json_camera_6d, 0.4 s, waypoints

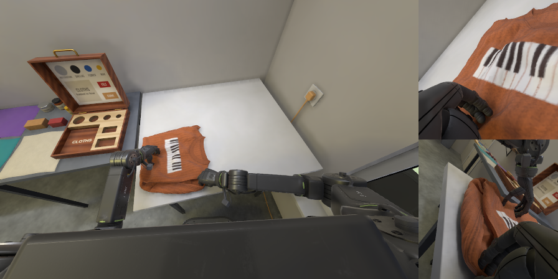R -22 200 631, -17 49 85, -92 -40 5, 6, tips 13 29 105, 20 47 106, 5 47 105, -8 33 55, -18 32 50. L -272 94 702, 0 55 83, -21 82 -54, 48, tips 13 -10 104, 18 -71 105, 3 -70 105, -11 -64 102, -24 -65 92. Base. Head -3 56. Camera 1430, 0 -56 -83
{"right": {"position": [-0.022, 0.200, 0.631], "rotation": [-0.362, 0.775, -0.518, -0.917, -0.395, 0.051], "gripper": 0.006, "thumb": [0.013, 0.029, 0.105], "index": [0.020, 0.047, 0.106], "middle": [0.005, 0.047, 0.105], "ring": [-0.008, 0.033, 0.055], "little": [-0.018, 0.032, 0.050]}, "left": {"position": [-0.272, 0.094, 0.702], "rotation": [0.978, 0.173, -0.119, -0.210, 0.816, -0.538], "gripper": 0.048, "thumb": [0.013, -0.010, 0.104], "index": [0.018, -0.071, 0.105], "middle": [0.003, -0.070, 0.105], "ring": [-0.011, -0.064, 0.102], "little": [-0.024, -0.065, 0.092]}, "base": [0.000, 0.000, 0.000], "head": [-0.052, 0.980]}

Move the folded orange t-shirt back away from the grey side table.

{"right": {"position": [-0.023, 0.201, 0.634], "rotation": [-0.363, 0.775, -0.517, -0.917, -0.397, 0.048], "gripper": 0.000, "thumb": [0.013, 0.035, 0.105], "index": [0.020, 0.038, 0.104], "middle": [0.005, 0.040, 0.105], "ring": [-0.008, 0.033, 0.055], "little": [-0.018, 0.032, 0.050]}, "left": {"position": [-0.273, 0.097, 0.705], "rotation": [0.975, 0.183, -0.127, -0.223, 0.808, -0.545], "gripper": 0.046, "thumb": [0.014, -0.010, 0.105], "index": [0.018, -0.069, 0.106], "middle": [0.003, -0.068, 0.105], "ring": [-0.011, -0.064, 0.102], "little": [-0.023, -0.066, 0.092]}, "base": [0.000, -0.001, 0.000], "head": [-0.052, 0.980]}
